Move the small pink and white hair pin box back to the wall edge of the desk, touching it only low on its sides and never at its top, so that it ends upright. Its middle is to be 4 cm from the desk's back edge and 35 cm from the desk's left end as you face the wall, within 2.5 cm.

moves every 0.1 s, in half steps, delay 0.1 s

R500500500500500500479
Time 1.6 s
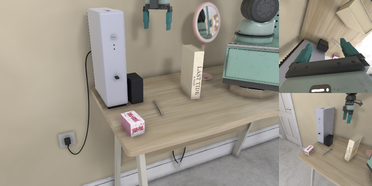C524 R520534512500600500589500455094e587430511

R499502494
R498506485500498500500
R498512466503494499500
R496520446504488498500
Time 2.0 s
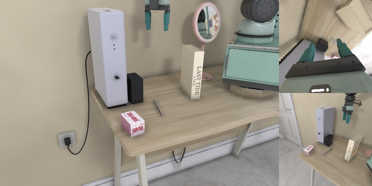C524 R519535510500600500590500455073e587430511

R493528425507484497500
R492536410507482497500
R491538402507478497500
R489538397508476498500
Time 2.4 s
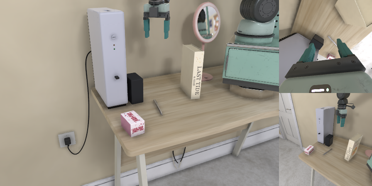C524 R518541493502600505594500466073e582433505

R490536399508476498500
R489536397508476498500
R488538398510474499500
R490538399510472499500
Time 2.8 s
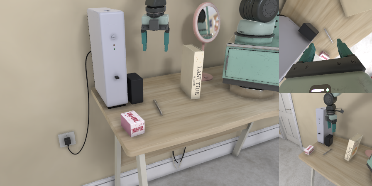C524 R516549471502599512599500484073e574440493

R491540402510474499500
R491544398509472501500
R490546399509472501500
R491546402509474501500
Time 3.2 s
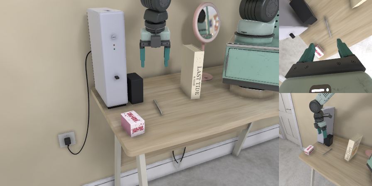C524 R514558450499598519600500504073e568450478

R491550402511474502500
R488554405510474504500
R486558406508474503500
R485560408508474503500
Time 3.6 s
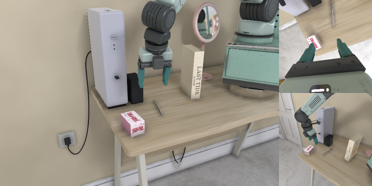C524 R511568430494596526597500523073e565465463

R483566414508476503500
R483574418507476504500
R479582435507478504500
R477588450507480504500
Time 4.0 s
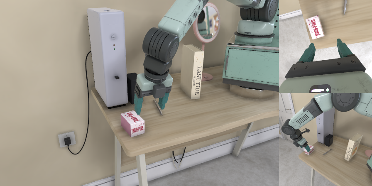C524 R508583412487595530592500540073e563487450

R476584473505486503500
R482576491
R486556503499498502500
R492538505
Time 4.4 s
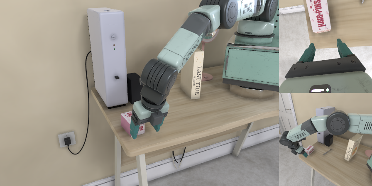C524 R504600407484593532588499547073e564511445

R496518502
R499508502
hold
hold
R498506503
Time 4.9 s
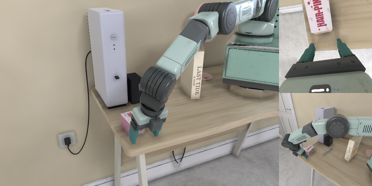C524 R503603408483593531588500547073e563516445

R496512507
R493514512
R490510515
R490506520
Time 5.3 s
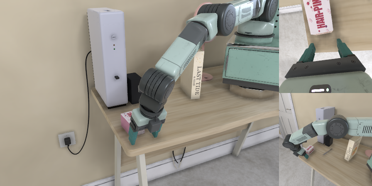C524 R502605409483593531588500547073e563517446

R490502520
R488500519
R492500516
R496500510
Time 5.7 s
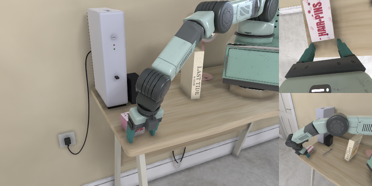C524 R500606413483593531588500547073e561515447

R498500503
hold
R500500500500500500497
hold
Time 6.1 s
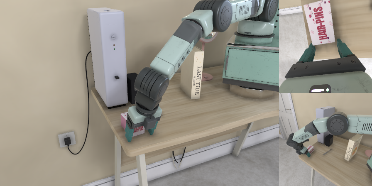C524 R500606415483593531588500547073e560514448

R500500500500500500496
R500500500500500500497
hold
R500500500500500500497
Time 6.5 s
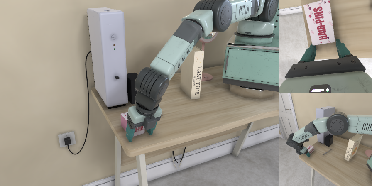C524 R500606415483593531588500547067e560514448

hold
R500500500500500500497
hold
R500500500500500500497
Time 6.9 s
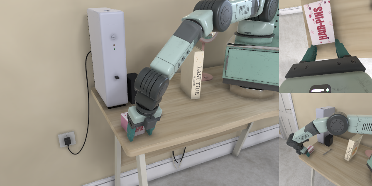C524 R500606414483593531588500547061e560514448

hold
R500500500500500500497
hold
R500500500500500500497
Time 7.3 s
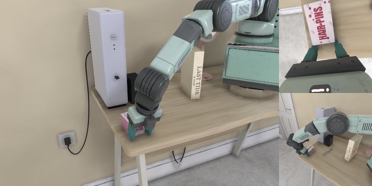C524 R500606414483593531588500547055e560514448

hold
hold
R500500500500500500497
hold
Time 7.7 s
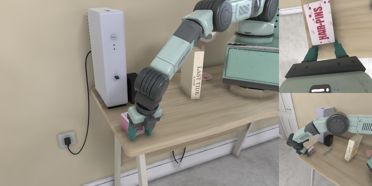C524 R500606414483593531588500547053e560514448

hold
R506500499
R514500500
R526500500500502500500
R534500502
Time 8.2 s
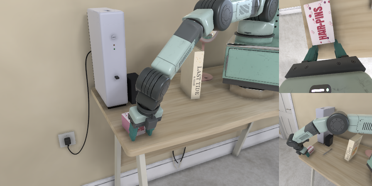C524 R501606414483593531588500547052e561512447

R548500502500504500500
R560500502502504501500
R566500504500504500500
R570498506500506500500
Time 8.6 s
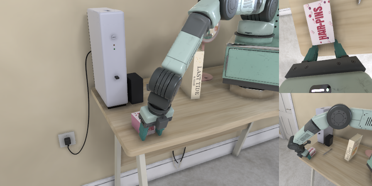C524 R510606415483593532589500545052e564503445

R568498507501506498500
R567500509501506498500
R567500514500506500500
R566500515500506500500
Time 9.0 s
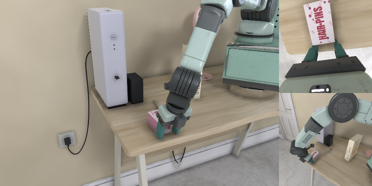C524 R525606416485593532591500542052e569493442

R564500521500506500500
R560500528500508500500
R554498541501508498500
R544500551501508498500
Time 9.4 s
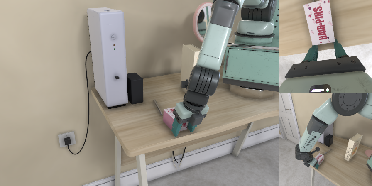C524 R538606421486593533593501537052e575485440

R528500560500508500500
R517500563500508500500
R506500565501506498500
R498498567501504498500
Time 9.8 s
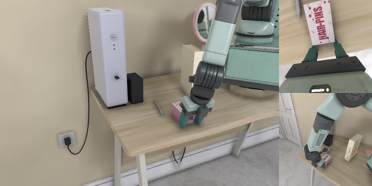C524 R545606433488593534595500532052e577479442

R493500568500504500500
R491500567500504500500
R486500567500504500500
R485500566
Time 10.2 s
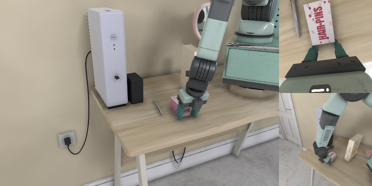C524 R544606447490594534596500529052e574475446

R484500568502502501500
R484498563500502500500
R482498567500504500500
R482500567
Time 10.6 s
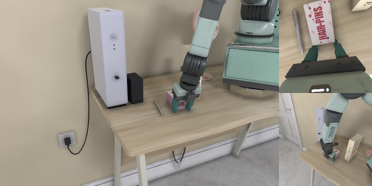C524 R541606461490593534596500527052e571474450

R482500567
R481500564
R481500564
R483500565
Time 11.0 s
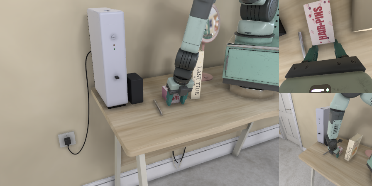C524 R537606475491593534597500526052e566473455

R483500565500502500500
R483500565
R482500567
R482500567
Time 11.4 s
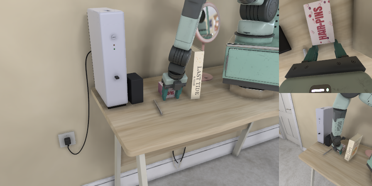C524 R533606489491594534597500525052e561473461

R485500566
R484498568
R485498566
R485500566
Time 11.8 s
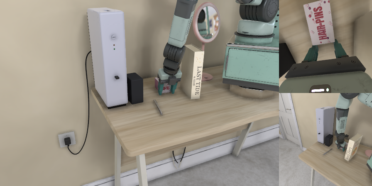C524 R530606503491594534597500525052e556474468

R485500566
R485500566
R486500567502498501500
R487500565
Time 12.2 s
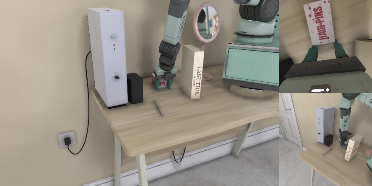C524 R527606517491594534597500525052e551475476

R488500561
R490500553
R493498541500498500500
R494498532
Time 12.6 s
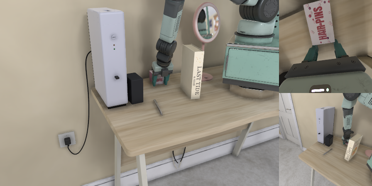C524 R524606530490593535597500526052e547476484

R496500521
R498500515
hold
hold
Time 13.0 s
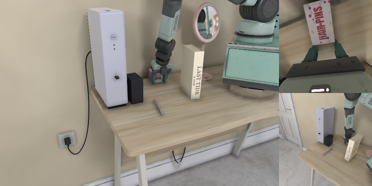C524 R524606535490593534596500527052e546476488

R500500500
hold
R500500500500500500521
hold
hold
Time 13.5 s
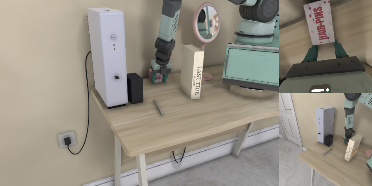C524 R523606535490593534596500527061e546476488

hold
hold
R503500492
R503498483
R507488469
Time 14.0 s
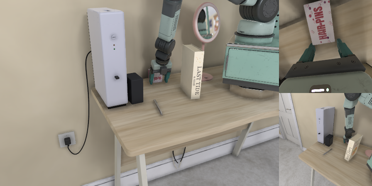C524 R524606535490593534596500527073e546476487

R510474461500500500521
R510448469
R506426480
R504412490
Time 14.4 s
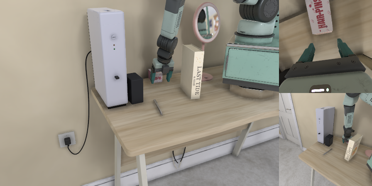C524 R525600528490593534596500527083e550470484

R502414497
R500422500
R500440500
R500458500
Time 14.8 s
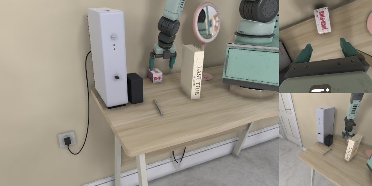C524 R526582527490593535596501527094e560452494

R500474500
hold
hold
hold
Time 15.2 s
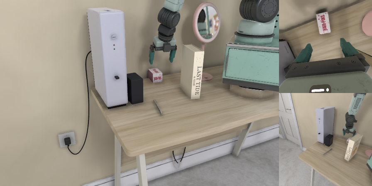C524 R526576527490593535596500527094e564447498

hold
hold
hold
hold
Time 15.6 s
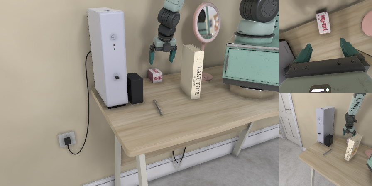C524 R526576527490593535596500527094e564447498

hold
hold
hold
hold
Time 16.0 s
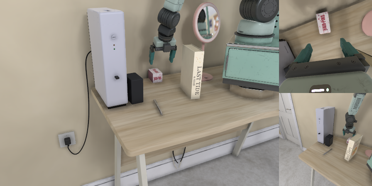C524 R526576527490593535596500527094e564447498

done
